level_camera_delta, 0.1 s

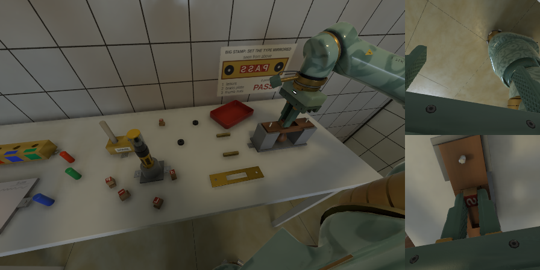R 274 287 348, -1 100 1, -18 -1 98, 15. L -483 28 -164, 0 100 0, 85 0 52, 110. Base. Head -31 45. Camera 1177, 0 71 70, 100 0 0

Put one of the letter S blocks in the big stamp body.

R500502500500500500521 L500500500 B500500500
